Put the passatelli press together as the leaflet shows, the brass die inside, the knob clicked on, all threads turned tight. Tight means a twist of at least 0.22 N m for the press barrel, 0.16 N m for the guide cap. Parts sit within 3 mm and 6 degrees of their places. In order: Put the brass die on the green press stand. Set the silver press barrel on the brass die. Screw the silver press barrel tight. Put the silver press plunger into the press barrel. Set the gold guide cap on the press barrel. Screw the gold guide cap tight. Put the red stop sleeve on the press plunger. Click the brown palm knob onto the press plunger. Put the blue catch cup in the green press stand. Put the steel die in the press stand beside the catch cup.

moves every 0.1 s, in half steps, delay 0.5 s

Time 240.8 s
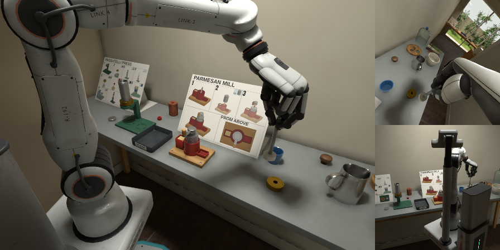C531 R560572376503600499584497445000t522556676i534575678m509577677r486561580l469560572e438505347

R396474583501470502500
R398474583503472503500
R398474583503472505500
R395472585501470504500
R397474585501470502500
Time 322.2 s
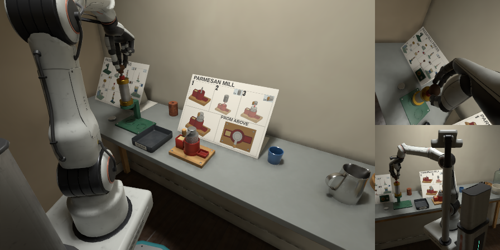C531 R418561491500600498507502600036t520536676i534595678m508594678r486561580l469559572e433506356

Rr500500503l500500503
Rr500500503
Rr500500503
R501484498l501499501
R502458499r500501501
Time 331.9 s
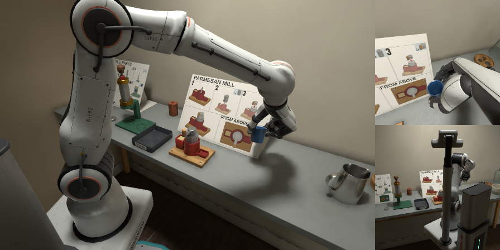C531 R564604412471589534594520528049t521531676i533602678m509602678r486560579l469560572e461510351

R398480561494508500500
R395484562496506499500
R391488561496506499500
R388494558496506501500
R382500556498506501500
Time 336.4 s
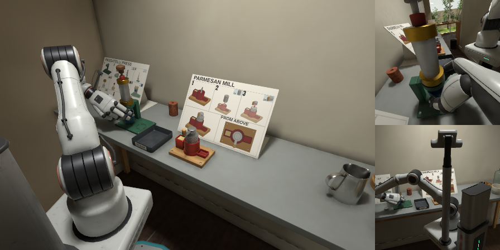C531 R417626491555574538558500418049t521531676i533602678m509602678r486560579l469560572e402540408

R504498495
hold
hold
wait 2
R502502499t500510499i501495500m499494499r499501500
R502508499
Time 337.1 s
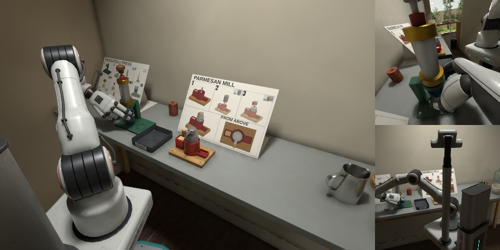C531 R417626491555574539558500418049t521531676i533602678m509602678r486560579l469560572e402539408

R501510498
R501508498
R501498498
hold
hold
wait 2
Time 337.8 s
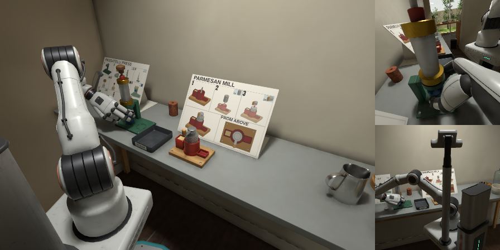C531 R417628491555574538558500418049t521531676i535602678m508601678r485561579l469560572e402540408

hold
Ri499495499
Rt500504499i500498499m500498499
Rt500499500i500501500m500501500
R502496499t500499500
Rt500499500i500502500m500502500
Rt500498500i500502500m500502500
R501498496t500496500i500504500m500504500
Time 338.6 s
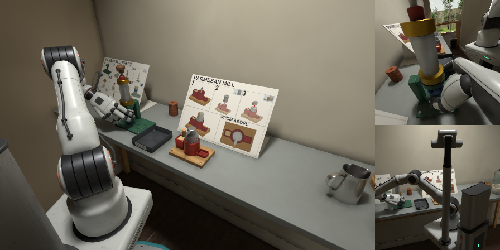C531 R417628491555574539558500418049t521531676i535602678m508601678r485561579l469560572e402540408

Rt500491500i500509500m500509500r500500504l501498505
Rt500492500i499509500m500509500r500498505
Ri499505500r501497510l500497508
Rr501499506l500499505
Rr500501505l500500504
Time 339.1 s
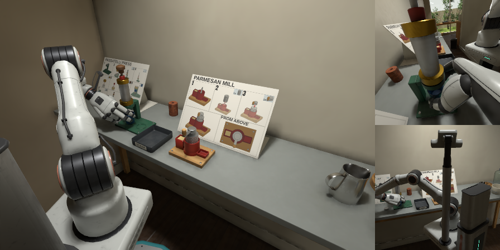C531 R417628491555574539558500418055t521528676i535605678m508604678r485561579l469560572e402540408

Rr499500503l501500502
Rr499498504l501500502
Rr500499502l501500502
Rr500499502l500500502
Rr500500501l500499501
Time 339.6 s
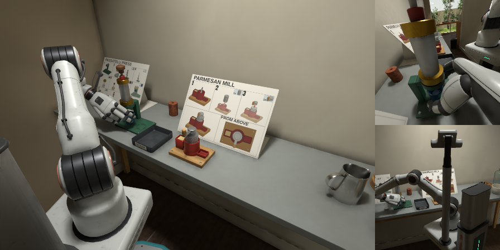C531 R417628491555574539558500418072t521520676i534613678m509614678r486558589l469556580e402540408

Rl501499501
R487494488
R468488474
R450480463
R445474458t500501500i500499500m500499500
R447460460498498501500t500505500i500495500m500495500
R452446466497492503500i500495500
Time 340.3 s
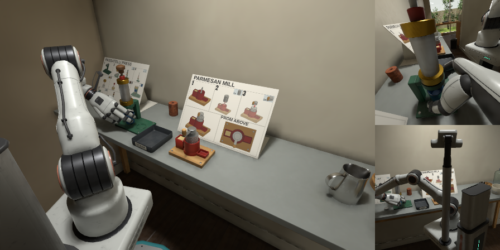C531 R417628491555574539558500418073t521520676i534613678m509614678r486557594l469556584e402540408

R452458486489476509500t500505500i500495500m500495500
R449486511477456516500t500504500i500496500m500496500
R446508528470446519500t500501500i500498500m500499500
R445514534467442520500t500499500i500499500m500499500
R450516538467440520500t500501500i500498500m500499500
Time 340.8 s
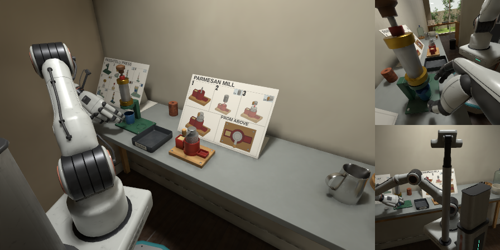C531 R404622482554575539559500419070t521521676i534612678m509612678r486557594l470556584e398536402

R459516541470440519500t501506499i500496499m500496499r500500498l500500499
R478514548468440516500t500502500i500500499m500499500r500500499l500500501
R502512552466440511500i500501500l500500501
R525512559467440507500r500500501
R537510560469444506500
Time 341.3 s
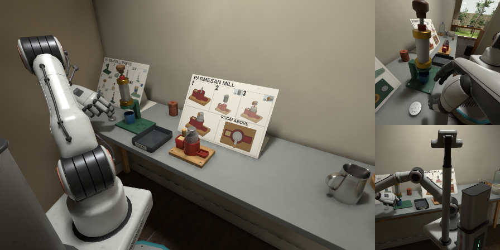C531 R388619485527589537586495449060t521526677i534606678m508607678r486557594l470556584e397531396

R535516547474456503500
R523524527485472500500
R509520511496486499500
R503506503500494500500
hold
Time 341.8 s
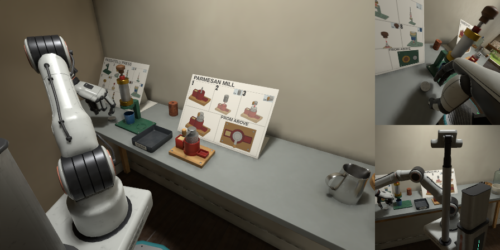C531 R383625498502599514600497503056t521528676i534605678m508605678r486557593l470556585e400532399

hold
R503498497
hold
R502502499
R502506499
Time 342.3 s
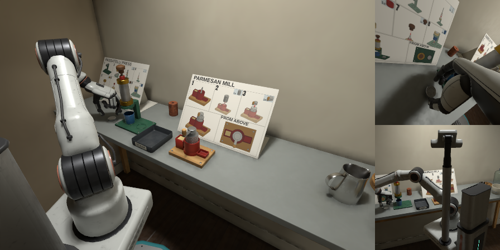C531 R387629504500600499596500528056t521528677i534605678m508605678r486557594l470556585e403534403

R502508499
R502508499499500502500
R502508499
R504508499
R502508499
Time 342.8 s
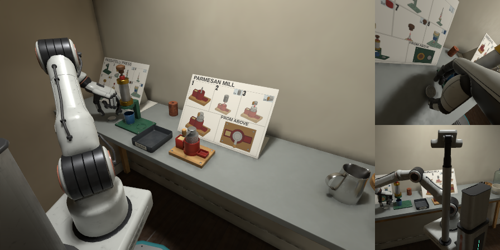C531 R388629504500600500596500528056t521528677i534605678m508605678r486557594l470556585e403534403

R502508499
R501508498
R501508498
R501508496
R501508496
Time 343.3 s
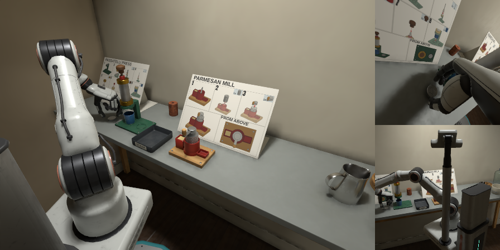C531 R388632504499600499596501528056t521528677i534605678m508605678r486557594l470556585e403535404

R502506499
R502508499
R502508499
R501508498
R501498498i500501500
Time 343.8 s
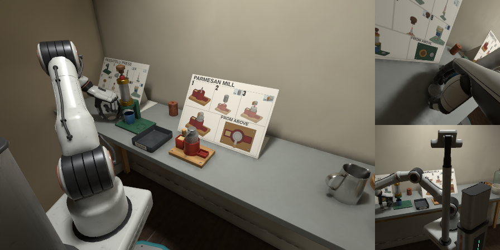C531 R388635504499600499596501528056t521528677i534605678m508605678r486557594l470556585e403536404

Rm501500500
hold
hold
hold
hold
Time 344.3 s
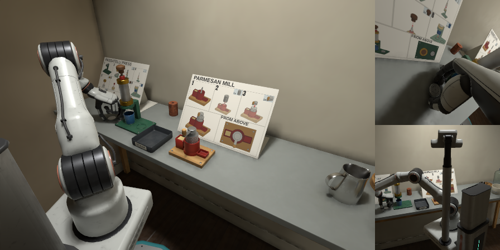C531 R388637505499600500596501528056t521528677i534605678m508605678r486557594l470556585e402536405

hold
R501500496
Ri500501501
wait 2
Rt500506500i500495500m500494500
Rt500511500i500489500m500489500
Rt500512500i500486499m500488500
Rt500510500i500486499m500488500
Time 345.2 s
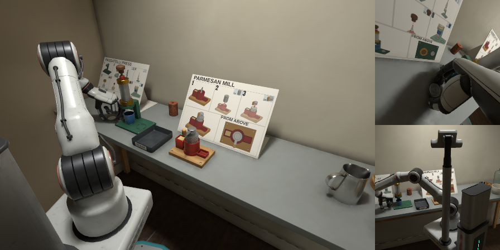C531 R388637505499600500596501528056t521527677i534605678m509605678r486557594l470556585e403536405

Rt500497500i500497500m500499500
Rt501504498i499498499m499498498r500500499l501500499
Rt501512497i499496498m499496497r500500496l501500496
Rt502517496i499494498m499494497
Ri499493498m500494498r500500496l501501496
Ri499492498m500493498r500500496l501501496
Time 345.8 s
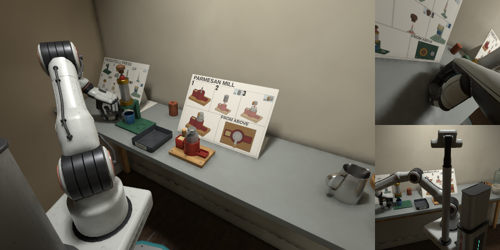C531 R388637505500600500596501528036t521537677i534594679m510594679r486557594l470556585e403536405

Rt501514497r500500496
Rr500501496l500501497
Rr500501496l500501497
R501484498
R501460498r500501496l500501497
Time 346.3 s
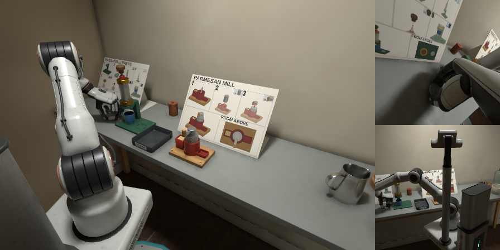C531 R388637505499600500596501528035t521538676i534594678m509594677r486557590l470556581e402536405

R500424500
R502396501
R502380501r499502499l500501498
R501374498
R501368498
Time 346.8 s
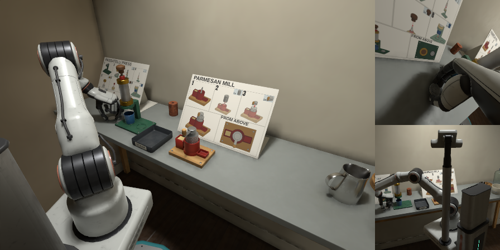C531 R388637504499600499596501528035t521537676i534594678m509594678r486557583l470558576e403536405

R500368500r500502499
R502366501
R502368501
R501382498
R501412498
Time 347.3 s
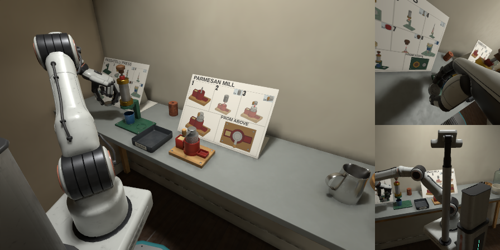C531 R388609504499600500596501528035t521537676i534594678m509594678r486560580l469559572e405530400

R500430500
R502434501
R508436494
R518438488500498500500
R525440484e492540529
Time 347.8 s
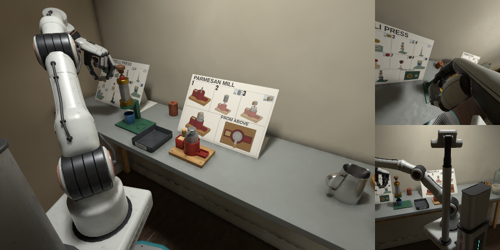C531 R388575504499600500596501528035t521537676i534594678m509594678r486561579l469559572e405531400

R528442481500496500500e498530522
R530460481498496499500e516478488
R535476479496496499500e534426453
R537486479498496499500e540420439
R537488479502496501500e537432442
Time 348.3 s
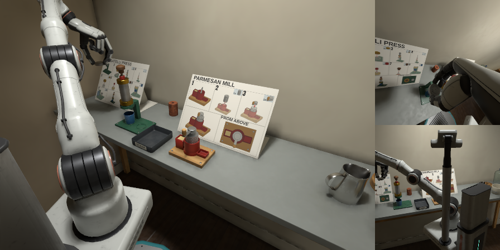C531 R389557504499600500596501528035t521537676i534594678m509594678r486561579l469559572e402539407

R535488479502496501500
R537488479502496501500
R549486472502494501500
R572486460500492500500
R589484448500490500500
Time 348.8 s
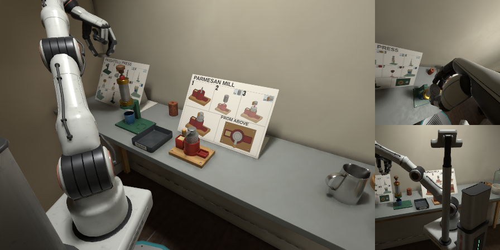C531 R398547499499600499595501532035t521537676i534594678m509594678r486561579l469559572e407531402

R604486442502488501500
R609496439502486499500
R591534449502484499500
R562576464501484498500
R533606480501484498500
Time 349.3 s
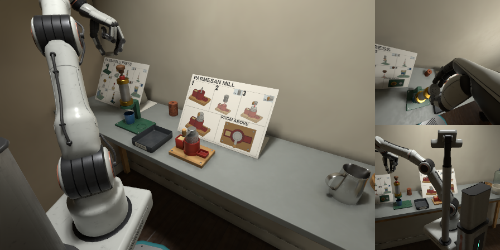C531 R410545493499600499593502537035t521537676i534594678m509594678r486561579l469559572e417517387

R513620491501486498500
R503628497501488498500
R501628496502488499500
R499628496502486499500
R499626496502486499500
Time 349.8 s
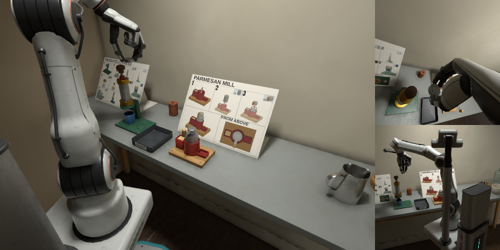C531 R434552480499600499587502550035t521537676i534594678m509594678r486561579l469559572e430506361

R501626498502486501500
R501624498502486501500
R501616498502488499500
R501600498502490499500
R501574498502492501500
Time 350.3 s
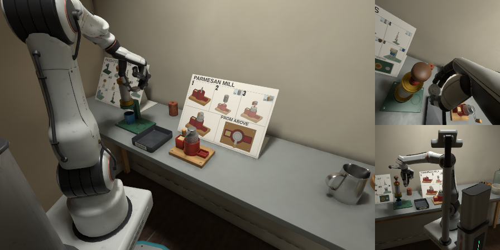C531 R436587479500600499579501561035t521537676i534594678m509594678r486561579l469559572e432506355

R502550499502494501500
R501524498
R501506498
hold
hold
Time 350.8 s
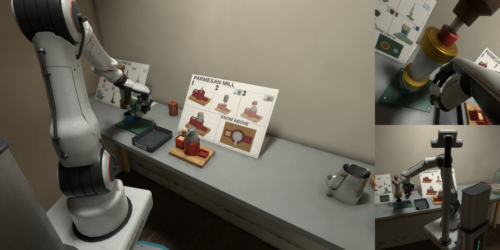C531 R436619479500600499571501570035t521537676i534594678m509594678r486561579l469559572e431507363

R500500500
R500504500
R502506501
R502508501499500498500t500514497
R502508501
R500508500
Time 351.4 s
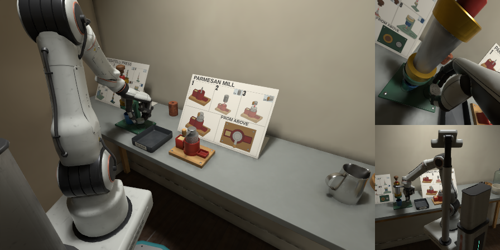C531 R436626479500600500569500572035t521537676i534594678m509594678r486561579l469559572e431507365

R502506501
R502506501
R502506499
R501508498
R501508498
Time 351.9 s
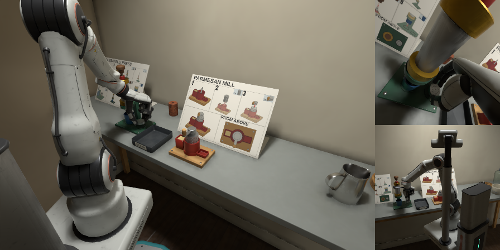C531 R436629480501600499569500572035t521537676i534594678m509594678r486561579l469559572e430508368

R501508498
R501508498
R501508498
R501506498501500498500
R502506499
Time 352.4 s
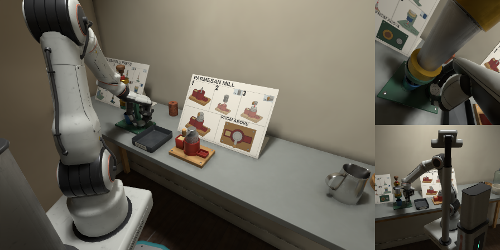C531 R436631480501600499569500572035t520537676i534594678m509594678r486561579l469559572e430508369

R501498498
R501496498
hold
hold
Rt502515496i498493498m500494498
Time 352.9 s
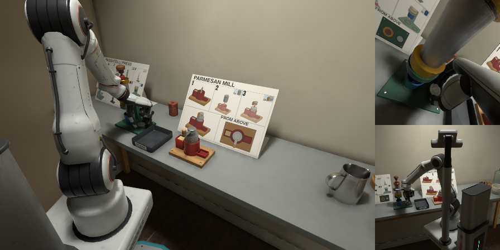C531 R436634480502600499569499572035t520537676i534594678m509593678r486561579l469559572e429509371

hold
R502498499t502514497i498494499m500495498
Rt501506499i500497499m500497499
Rt500499500i501500500m499500500
Rt499499500i501501500m500501500
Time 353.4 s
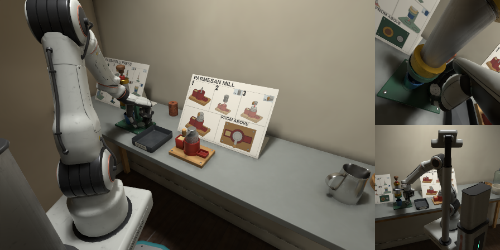C531 R436634480502600499569499572035t520537676i534593678m509593678r486561579l469559572e429509371

Rt499499500i500502500m500502500
R501498498t500498500i500502500m501503500
Rt500496500i500504500m500504500
Rt500492500i500509500m500509500r500497504l501498505
Rt501494500m500508500r500496506l500498505
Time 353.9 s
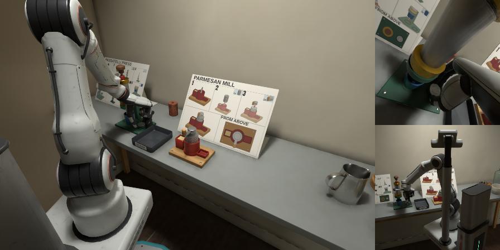C531 R436634480502600499569499572037t521535676i534594678m508594678r486561579l469559572e429509371

Rr500499507l501497508
Rr500499504l500499505
Rr500500503l500500504
Rr500500503l501500502
Rr500500503l501500502
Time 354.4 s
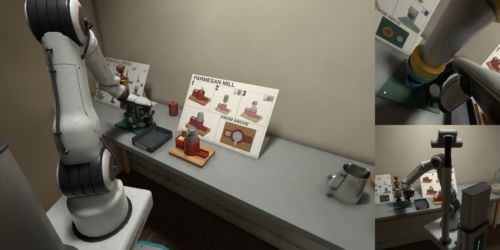C531 R436634480502600499569499572051t520529676i534602678m509602678r486559582l469558575e429509371

Rr500500503l501500502
Rr500500503l500500502
Rr500500503
Rr500499502l501499501
R501478498
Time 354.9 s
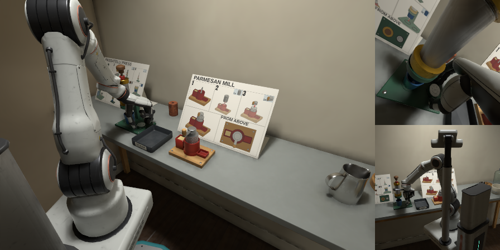C531 R436634480502600499569499572056t521527676i534605678m509605678r486558589l469556582e429509371

R501452498
R500430484
R502422463
R503420447
R502426440498500501500
